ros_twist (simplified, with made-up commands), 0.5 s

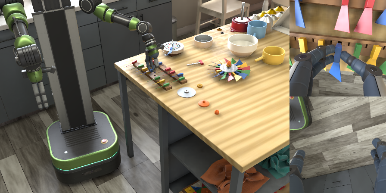R 660 -172 1046, 0 0 -100, 100 0 0, 126, tips 0 -75 146, 12 74 147, -12 74 147. L 353 446 863, -4 -1 -100, 98 21 -4, 8, tips 0 13 145, 12 -12 146, -12 -12 146. Base. Camera 1911 -129 1810, -78 26 -56, 35 93 -6

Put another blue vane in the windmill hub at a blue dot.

right_twist: {linear: {x: 0.000, y: 0.000, z: 0.000}, angular: {x: 0.00, y: 0.00, z: 0.00}}
right_gripper: {position: 0.126}
right_thumb: {thumb_x: 0.000, thumb_y: 0.000, thumb_z: 0.000}
right_index: {index_x: 0.000, index_y: 0.000, index_z: 0.000}
right_middle: {middle_x: 0.000, middle_y: 0.000, middle_z: 0.000}
left_twist: {linear: {x: -0.143, y: 0.100, z: 0.082}, angular: {x: 0.00, y: -0.01, z: -0.41}}
left_gripper: {position: 0.000}
left_thumb: {thumb_x: 0.000, thumb_y: 0.000, thumb_z: 0.000}
left_index: {index_x: 0.000, index_y: 0.000, index_z: 0.000}
left_middle: {middle_x: 0.000, middle_y: 0.000, middle_z: 0.000}
cmd_vel: {linear: {x: 0.000, y: 0.000}, angular: {z: 0.000}}
